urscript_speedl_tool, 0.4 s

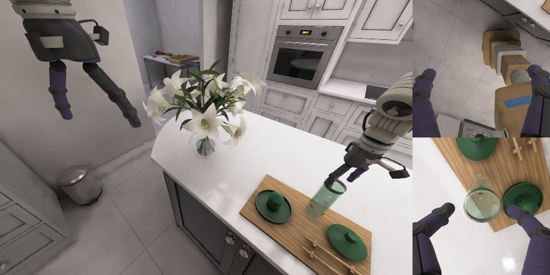R 431 413 303, 0 100 -1, -96 -1 -27, 74, tips 0 -46 146, 0 45 147. L -205 146 255, 0 100 0, 98 0 -19, 126, tips 0 75 146, 0 -74 147. Base. Camera 624, 0 61 79, 100 0 0

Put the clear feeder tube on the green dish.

speedl(in_tool([-0.006, 0.000, 0.082, 0.00, -0.01, -0.04]), a=5) # right
rq_move(105) # right
set_thumb([0.000, 0.000, 0.000]) # right
set_index([0.000, 0.000, 0.000]) # right
speedl(in_tool([0.001, 0.000, 0.000, 0.00, 0.00, 0.00]), a=5) # left
rq_move(0) # left
set_thumb([0.000, 0.000, 0.000]) # left
set_index([0.000, 0.000, 0.000]) # left
set_base([0.000, 0.000, 0.000])
